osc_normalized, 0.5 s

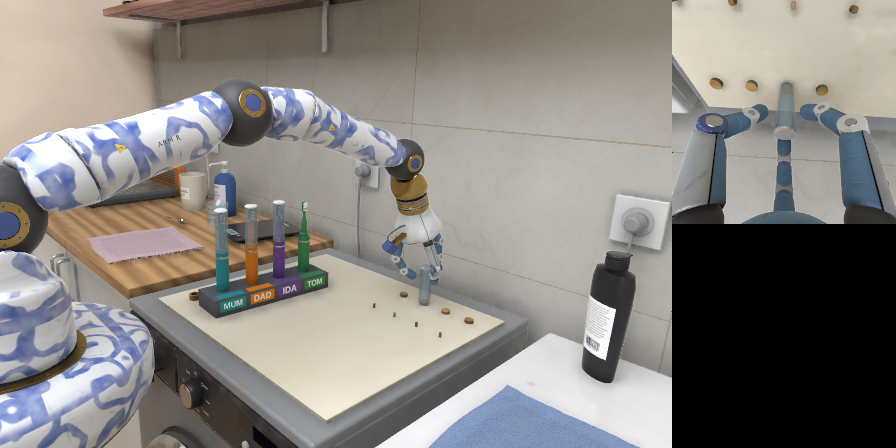R 780 -52 82, 35 -3 -94, 43 89 14, 42, tips 0 -29 146, 25 15 147, -25 15 146. Base. Camera -27 -634 441, 66 70 -26, 73 -68 3

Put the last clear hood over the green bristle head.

[0.000, 0.000, 0.000, 0.000, 0.000, 0.000, 0.65, 0.000, 0.053, 0.000, -0.047, -0.023, 0.000, 0.039, -0.022, 0.000, 0.000, 0.000, 0.000]
